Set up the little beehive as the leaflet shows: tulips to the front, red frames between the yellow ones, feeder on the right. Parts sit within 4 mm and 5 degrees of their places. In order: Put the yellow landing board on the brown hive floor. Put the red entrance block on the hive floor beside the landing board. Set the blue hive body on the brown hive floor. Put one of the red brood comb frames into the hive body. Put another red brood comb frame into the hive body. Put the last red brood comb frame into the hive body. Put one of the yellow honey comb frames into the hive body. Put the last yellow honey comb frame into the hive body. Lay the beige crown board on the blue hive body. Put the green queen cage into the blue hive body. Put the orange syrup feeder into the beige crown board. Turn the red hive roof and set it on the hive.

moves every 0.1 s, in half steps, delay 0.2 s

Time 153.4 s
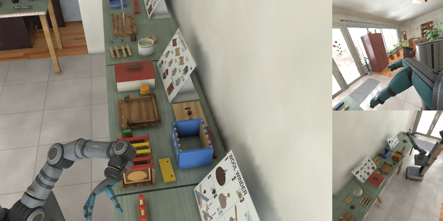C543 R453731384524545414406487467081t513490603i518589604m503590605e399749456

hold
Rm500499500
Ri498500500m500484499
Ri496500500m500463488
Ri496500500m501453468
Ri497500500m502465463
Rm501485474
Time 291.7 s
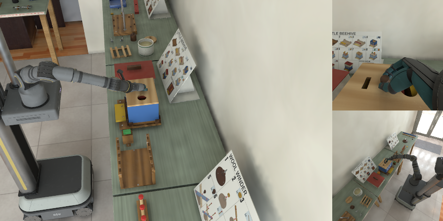C543 R466786604505572569599502490016t513524605i518552606m504552605e365724559

hold
R500500500t501514496i500491497m500496499
Rt500505499i500497499m500499500
Rt500499500i500501500m500501500
Rt500499500m500501500
Rt500498500i500502500m500502500
Rt500498500i500502500m500503500
Rt500495500i500507500m500506500
Rt500493500i500509500m500508500
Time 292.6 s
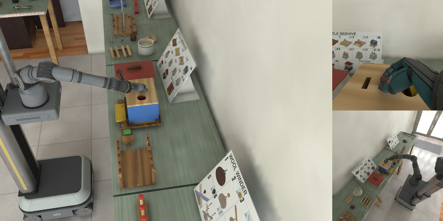C543 R466786604506572569599502490021t513521605i518555606m503555605e365724559

Rt500495500
Rt500498500i500503500
hold
hold
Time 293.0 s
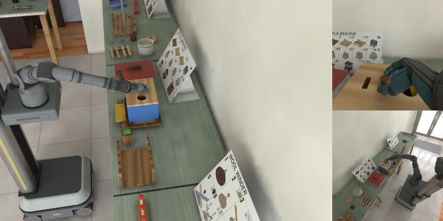C543 R466786604506572569599502490035t512515605i518563606m503563605e365724559

R500496500
R500478500
R500458500
R500438500
R500434500
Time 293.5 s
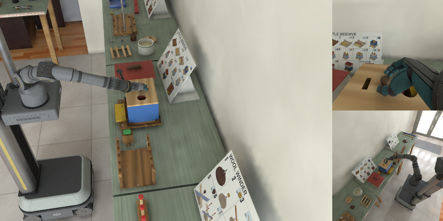C543 R466783604506572569599502490035t512515605i518563606m503563605e365722560

R500450500
hold
R500490500
hold
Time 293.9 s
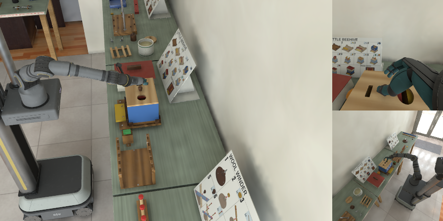C543 R466774604506572569599502490035t512515605i518563606m503563605e363718562

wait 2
Rt500499500i499501500
Rt500494501i499508501m500492496
Rt500485501i497517501m501481483
Rt500478499i496521498m501476467
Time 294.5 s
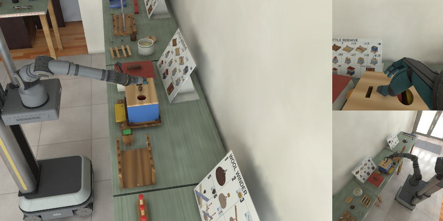C543 R466774604506572569599502490037t512514605i517566606m503561604e363718562

Rt500481498i496517497m501483464
Rt500488497m501493479
hold
Rm500500496
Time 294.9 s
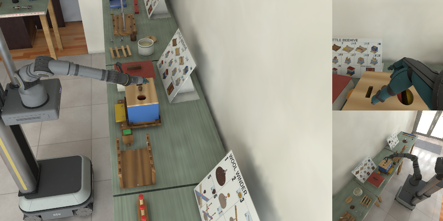C543 R466774604506572569599502490058t512492604i513587604m505537567e363718562

Rm500500496
hold
hold
hold
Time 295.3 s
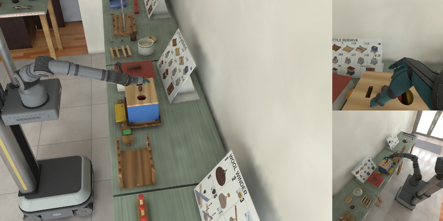C543 R466774604506572569599502490061t512490603i513589604m505537562e363718562

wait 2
R496488486500504500500t500505502i500494502
R489480467500512500500t500513502i500488502
R479480439500524500500t500516501i500485501
R472490420501534499500i500489500
R467504410501542499500t500509499i500491499
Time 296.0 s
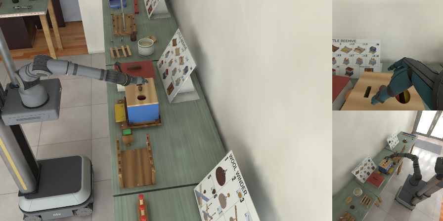C543 R464772600510572568599502484044t512501605i513577606m505536562e359715561

R467512410501546499500t500506500i500490500
R469516414500548500500t500507500i500495500
R471518418500548500500i500495500
R471520421500548500500
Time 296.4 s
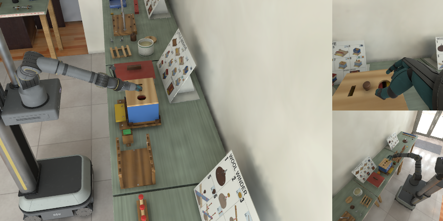C543 R460773585527571564592501460028t512510604i513566605m505536562e350710559

R471522424500548500500t500503500
R473524428500548500500t500503500i500496500
R475526432499550499500t500501500i500499500
R476530433499550499500t500503500i500496500
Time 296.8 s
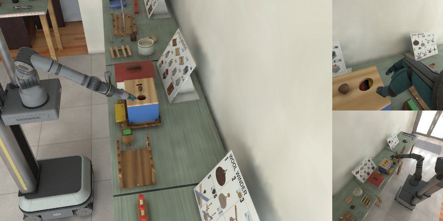C543 R455776571544571555577501436023t513515604i513563605m505536562e345706561

R476536436499550499500t500501500i500501500
R476544436500548500500
R478554440500548500500
R480566447500550500500
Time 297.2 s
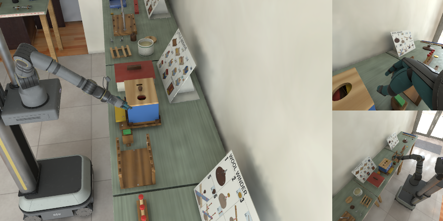C543 R452782560558571540556500417021t513516604i513562605m505536562e345704564

R485578457500550500500
R488586471499546499500
R492588482497540500500
R495580490497530500500
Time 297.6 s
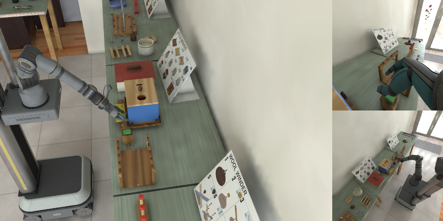C543 R449794551567570522531501405021t513516604i513563605m505536562e352709563

R497566497499520501500
R500542500
hold
R500506500500502500500
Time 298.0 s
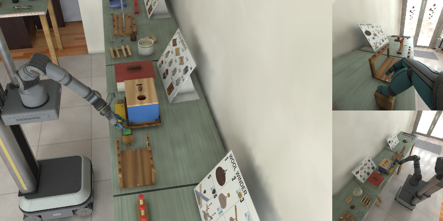C543 R449806550570571512517500401021t513516604i513563605m505536562e359716560

hold
hold
R500514500
R499526501
R499536501
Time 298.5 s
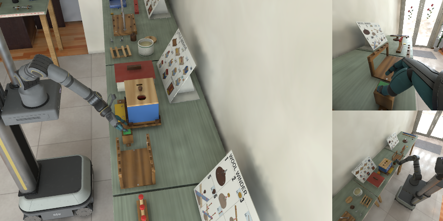C543 R449807550570571511516500401021t513516604i513563605m505536562e360717560

R500538500
R500534500
R500528500
R500516500
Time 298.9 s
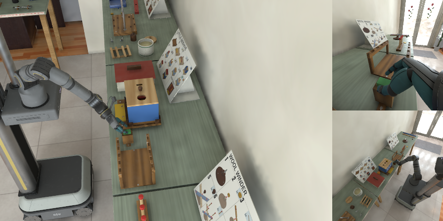C543 R448812550570571511516500401021t513516604i513563605m505536562e362721558

hold
hold
hold
Rt500505500i500495500
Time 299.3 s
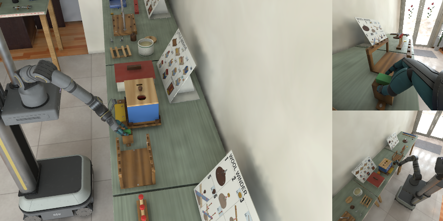C543 R448815550570571511516500401021t513516604i513563605m505536562e363722558

hold
R500500500i500495500
Rt500504500i500495500
Rt500504500i500495500
Rt500504500i500495500
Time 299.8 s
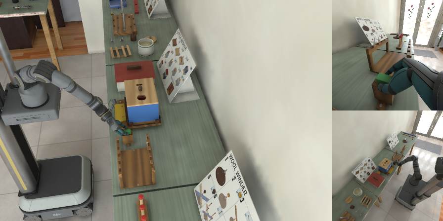C543 R448815550570571511516500401013t513521604i513557605m505536562e363722558

Rt500502500i500499500
Rt500503499i500496499
Rt500505498i500494498m500500497
Rt500506498i500493498
R500488500
